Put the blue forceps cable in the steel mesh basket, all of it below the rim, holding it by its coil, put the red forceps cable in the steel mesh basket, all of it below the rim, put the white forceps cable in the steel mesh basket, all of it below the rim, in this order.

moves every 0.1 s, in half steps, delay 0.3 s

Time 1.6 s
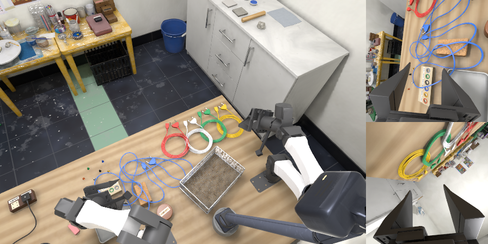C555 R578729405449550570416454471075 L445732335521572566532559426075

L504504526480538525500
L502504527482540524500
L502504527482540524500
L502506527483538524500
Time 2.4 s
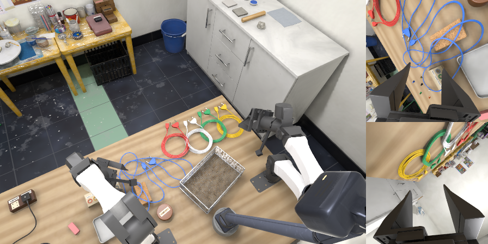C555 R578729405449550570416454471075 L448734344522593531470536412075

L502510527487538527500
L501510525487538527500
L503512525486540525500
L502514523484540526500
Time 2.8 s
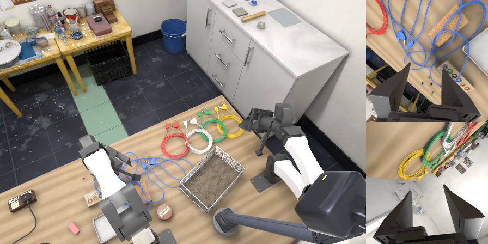C555 R578729405449550570416454472075 L449735348514597518446523419075

L502516523485542527500
L502516521485540527500
L504518520487540527500
L502522521488540529500
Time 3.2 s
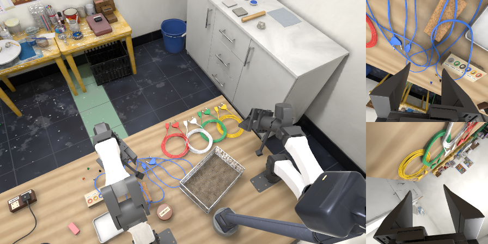C555 R578729405449550570416454471075 L449738351501600507425505434075

L500524522488540529500
L499522520489534526500
L500520515491528521500
L500514511493518516500
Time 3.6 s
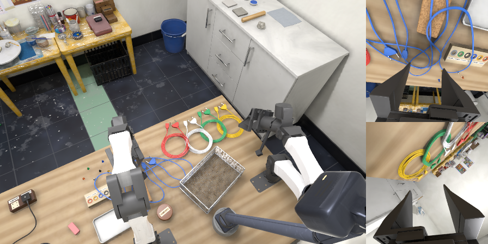C555 R578729405449550570416454471075 L450741354484599500412486455075

hold
L500510500
hold
L498508501498504501500
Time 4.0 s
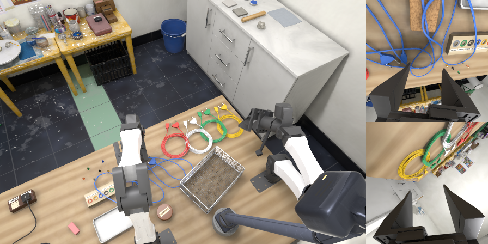C555 R578729405449550570416454472075 L450743357472596499409474469075

L496518500
L493534498
L491550495496502501500
L491556493
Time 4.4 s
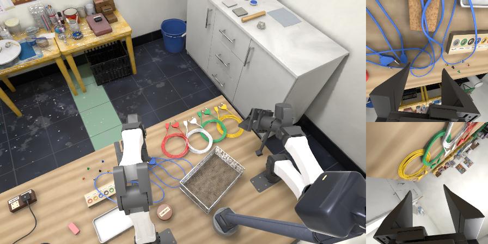C555 R578729405449550570416454471075 L450744357472596500408473470075

L491552493
L491544495
L492538497
L493536494
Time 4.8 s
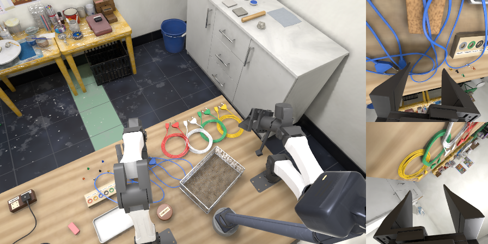C555 R578729405449550570416454471075 L449752357472596499408473471075

L490530491
L483532489
L473532487497500503500
L463532482
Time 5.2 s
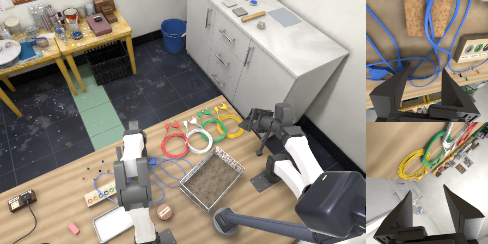C555 R578729405449550570416454472075 L449755357472596500408473471075

L453532478
L441532476493496505500
L431530471491496506500
L424530470492498507500
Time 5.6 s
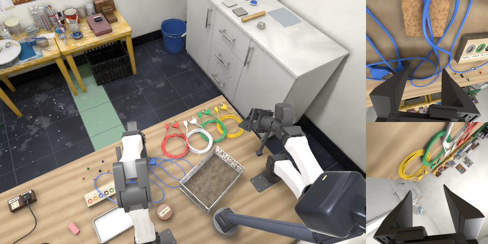C555 R578729405449550570416454471075 L448756357477597503407478472075

L424532470493498505500
L424532470494500502500
L427532468494498502500
L434530470495498504500
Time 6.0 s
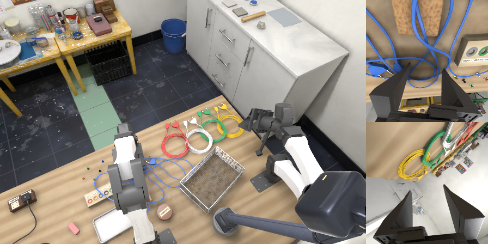C555 R578729405449550570416454471075 L446757357489599506405491471075

L442528473493500509500
hold
hold
hold
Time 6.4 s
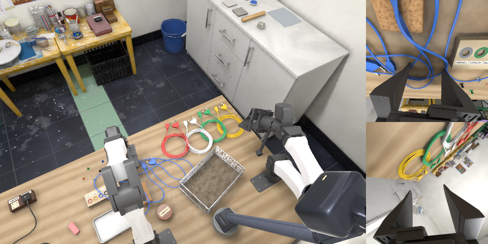C555 R578729405449550570416454471075 L442758356497600509404500470074

L474520482487498522500
L485514484483498534500
L490508487481498544500
L488506485481500544500
L478508483483500534500
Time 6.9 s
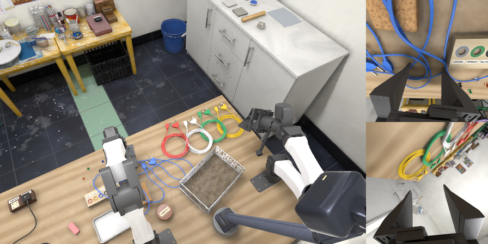C555 R578729405449550570416454472075 L442757356494600508405496470075

L469512480486498525500
L461514477
L451514474
L443514471490498513500
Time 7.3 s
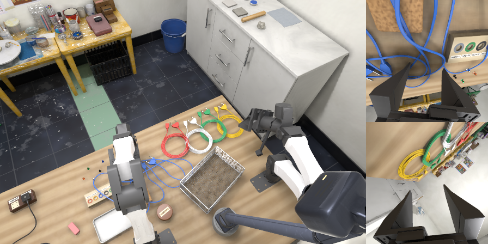C555 R578729405449550570416454472075 L442756355475597502407477471075

L438516468491498510500
L436514469
hold
hold
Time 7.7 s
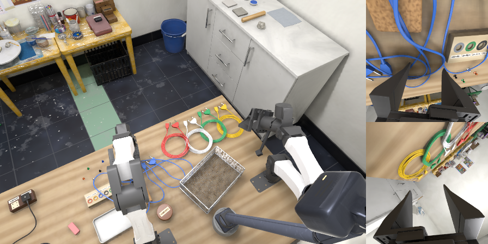C555 R578729405449550570416454471075 L441756355480598504406482472075

hold
L456506474490498519500
L463500476491498514500
L465496477490498513500
L465494477492498512500
hold
L474494482
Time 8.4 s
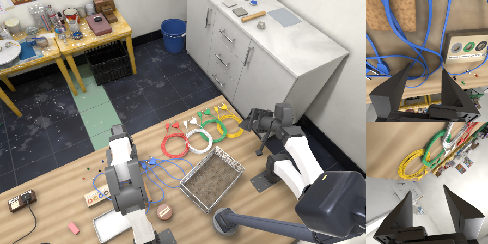C555 R578729405449550570416454471075 L440756355481598504406483471075

hold
hold
L478494483494500507500
L473494480494500502500
L476496482497500499500
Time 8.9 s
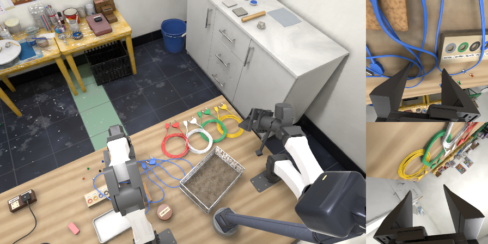C555 R578729405449550570416454471075 L438756354480598503406481470075

L485498489502502493500
L494504496504502483500
L499508498506500478500
L502516499505500481500
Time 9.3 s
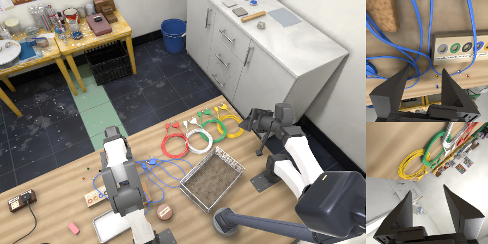C555 R578729405449550570416454471075 L435756352482598502406483470075

L505522502504502483500
L507524502502502489500
L507524502
hold
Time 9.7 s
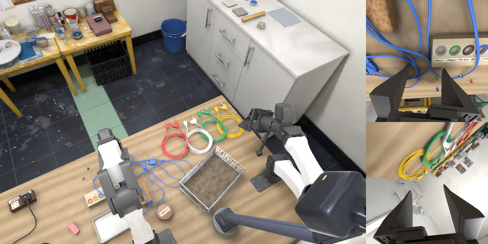C555 R578729405449550570416454471075 L435757352493600506405495470075

L504524500498500494460
L504524500498500494460
L503522501499500496460
L494520496497500503460
L491520495495500504490
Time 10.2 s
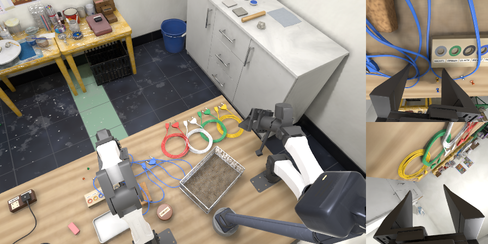C555 R578729405449550570416454472075 L437757352496600507405499470058

L491520493495500504495
L491520493495500504491
L493520492495500504493
hold
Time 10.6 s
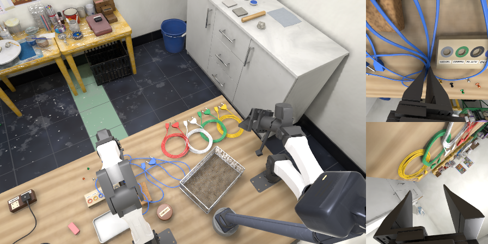C555 R578729405449550570416454471075 L438758353498600509405501470018

L498520494496500500495
hold
hold
L502506493
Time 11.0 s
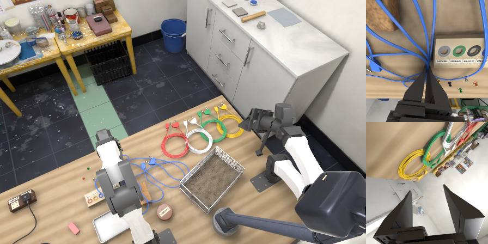C555 R578729405449550570416454471075 L436758352496600508405498470003

L503484490
L509458486
L512428480
L508422486
L503442497
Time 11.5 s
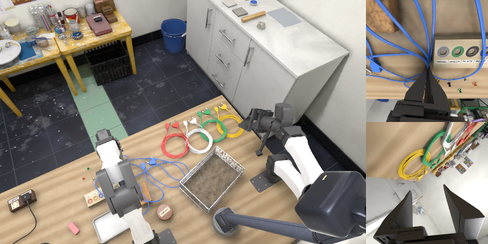C555 R578729405449550570416454472075 L437756351497600505405499470003

hold
hold
hold
hold
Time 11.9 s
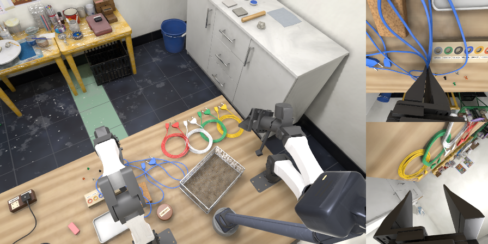C555 R578729405449550570416454471075 L439748348497600505404499470003

L500486504503498497507
L500482504505494491500
L501478504509490484507
L500478500510486477500
L501474497514482469500
L501470497515478462500
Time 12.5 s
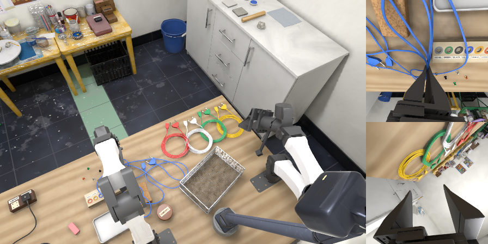C555 R578729405449550570416454472075 L439746349502600507405504468004

L503466497519474456500
L503464497523472454500
L506464498525470454500
L504460499527468455500
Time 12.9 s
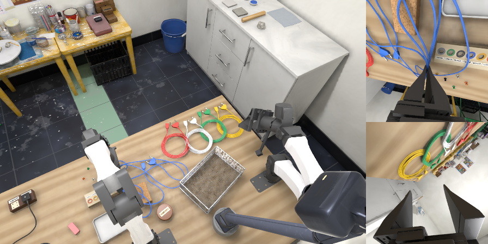C555 R578729405449550570416454471075 L440742348520597516412525458005

L506458498531464458500
L509456494533460459500
L512452491535456463500
L509446494537456468500
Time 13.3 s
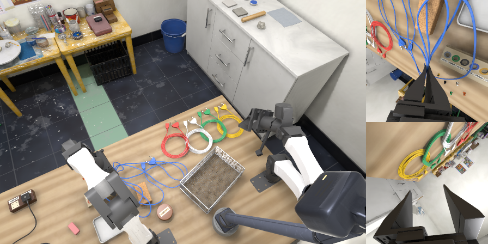C555 R578729405449550570416454471075 L440735348540584537433555450005

L507440495539456474500
L507438497542456475500
L507434497543456477500
L507430497541458480500
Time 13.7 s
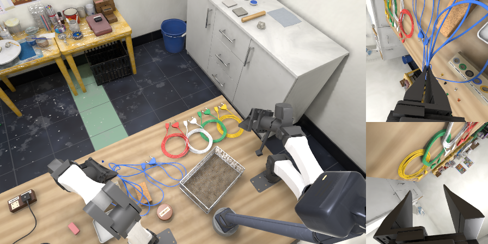C555 R578729405449550570416454471075 L441728347542563565462578450005

L507428495539462485500
L509426494538468487500
L513426495536474488500
L516424496534478489500
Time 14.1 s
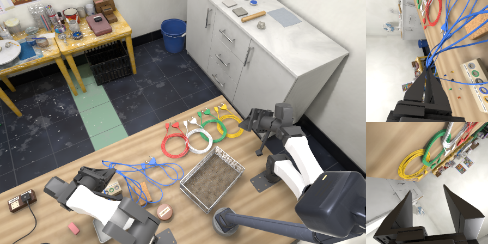C555 R578729405449550570416454471075 L441717347525539588485592463005

L520418496532480489500
L525410497532484489500
L526398501534486493500
L527390504532488494500
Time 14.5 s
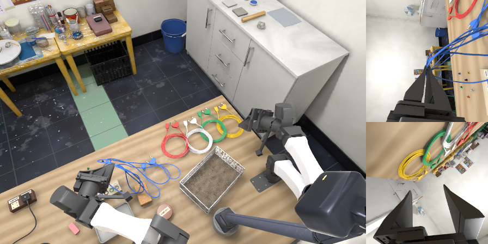C555 R578729405449550570416454471075 L442703347508518598495598482005

L535386512528494495500
L539384517525498497500
L541374523522502500500
L544362524520504503500
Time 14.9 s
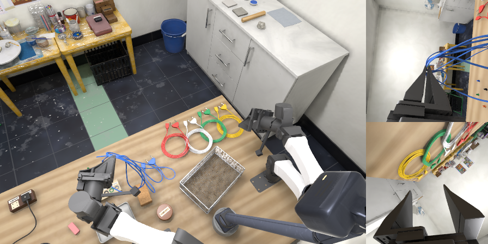C555 R578729405449550570416454471075 L446685347499498600499600502005

L548364524518508502500
L550372523515508500500
L549380526514508499500
L549382526514508499500
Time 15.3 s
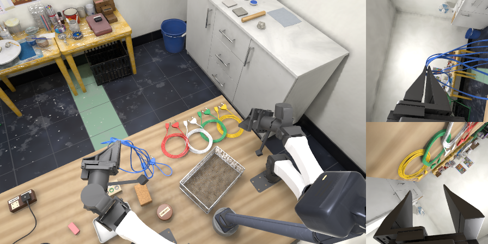C555 R578729405449550570416454471075 L454664352501487599501599513005

L549380526514508499500
L550376523514506499500
L551376521514506499500
L553378514514506499500
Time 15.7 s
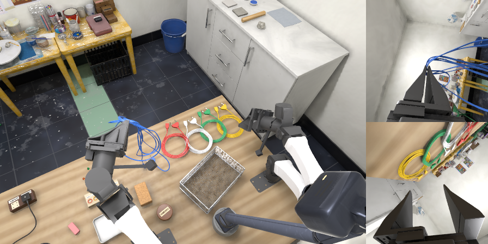C555 R578729405449550570416454471075 L463643356508479597502598521005

L553380509514506499500
L556382502514506499500
L560386494515508500500
L565390485515510500500
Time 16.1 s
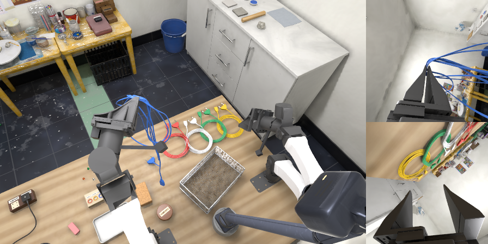C555 R578729405449550570416454471075 L473622360513472595505596528005

L572398476513514499500
L579408467510518498500
L587422459510522498500
L594432455510526498500
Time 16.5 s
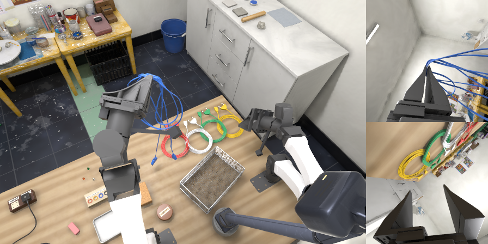C555 R578729405449550570416454471075 L485603360520465591508594534005

L601446452508530499500
L603456449506532500500
L597468451506532498500
L586476458506530498500
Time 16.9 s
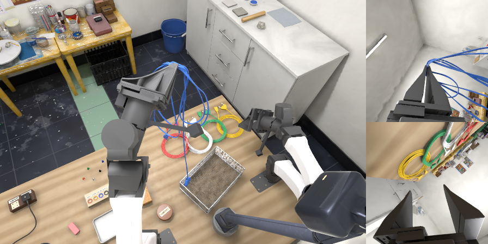C555 R578729405449550570416454471075 L505590352538461584516592535005

L573482463504526499500
L560486468504522499500
L545486472506518498500
L532486477506512498500
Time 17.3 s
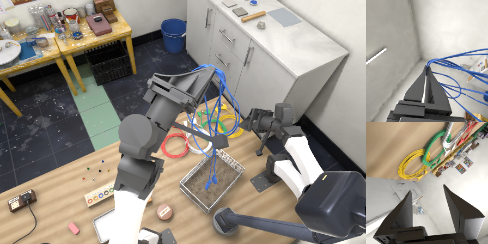C555 R578729405449550570416454471075 L521587345554461575523592531005

L517484483
hold
hold
hold
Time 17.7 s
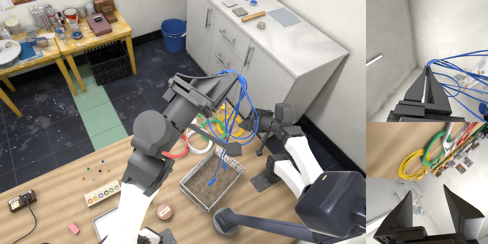C555 R578729405449550570416454471075 L529587342562462569526592528005

hold
hold
hold
hold
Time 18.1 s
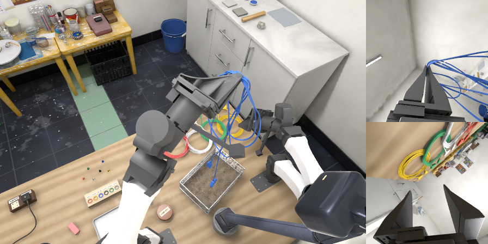C555 R578729405449550570416454471075 L530587341562462568526592528005

hold
hold
hold
hold
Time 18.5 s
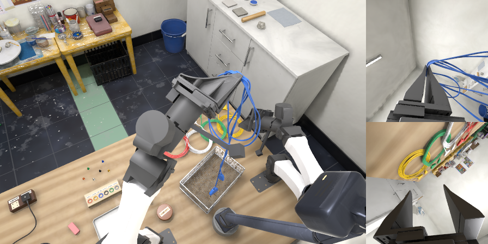C555 R578729405449550570416454471075 L530587341562462568526592528005

hold
hold
hold
hold
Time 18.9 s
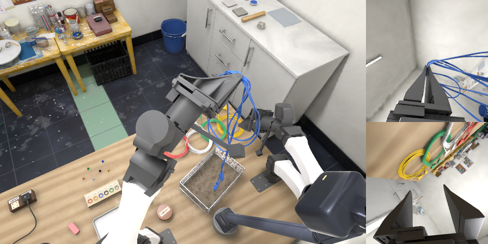C555 R578729405449550570416454471075 L530587341562462568526592528005

hold
hold
hold
hold
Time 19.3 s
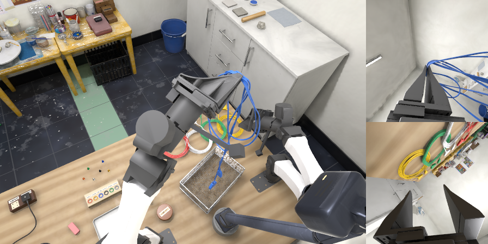C555 R578729405449550570416454471075 L530587341562462568526592528005

hold
hold
hold
hold
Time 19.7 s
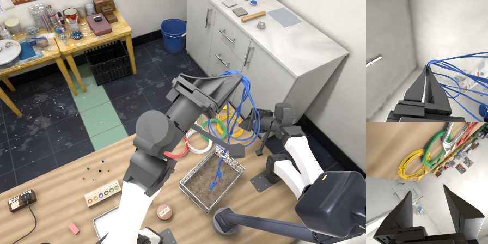C555 R578729405449550570416454471075 L530587341562462568526592528005

hold
hold
hold
hold
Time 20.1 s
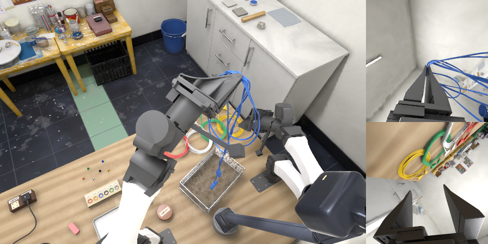C555 R578729405449550570416454471075 L530587341562462568526592528005

hold
hold
hold
hold
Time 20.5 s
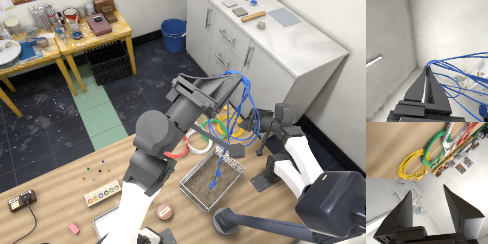C555 R578729405449550570416454471075 L530587341562462568526592528005

hold
hold
hold
hold
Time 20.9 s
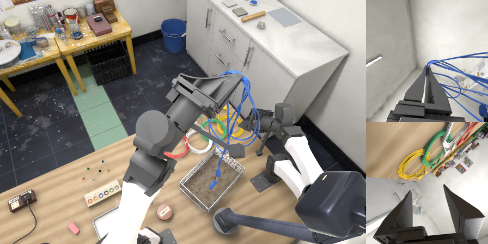C555 R578729405449550570416454471075 L530587341562462568526592528005

hold
hold
hold
hold
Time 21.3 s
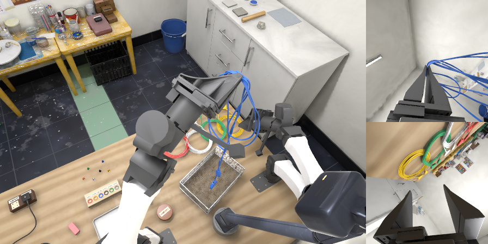C555 R578729405449550570416454471075 L530587341562462568526592528005

hold
hold
L504498511503504501500
L517514532498508505500
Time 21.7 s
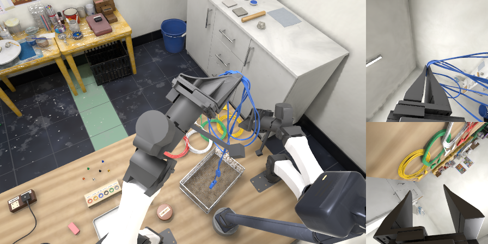C555 R578729405449550570416454471075 L530587341562462568526592528005

L529534557494514507500
L535550572490518508500
L534566575491524510500
L528580566493528509500
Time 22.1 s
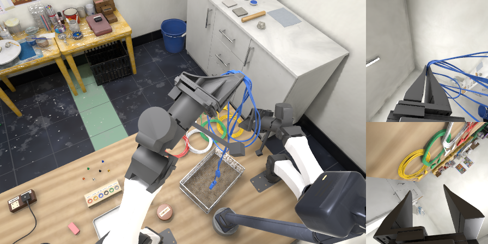C555 R578729405449550570416454471075 L533590346566466567524594525005

L512594542495530509500
L497604514495530509500
L479606480496528506500
L467598448499524503500
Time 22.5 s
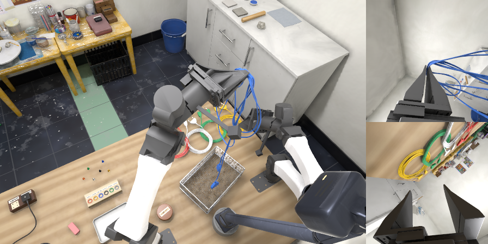C555 R578729405449550570416454472075 L539606359579475556520597515005

L459592428501522504500
L461588423503520503500
L465594432500518504500
L474606446498514505500
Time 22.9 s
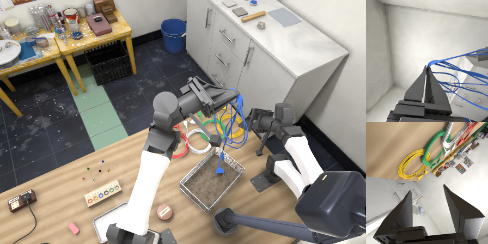C555 R578729405449550570416454471075 L535627355588481544518598508005

L483616468494510507500
L497620488493508505500
L511616513495508504500
L525610531500510504500
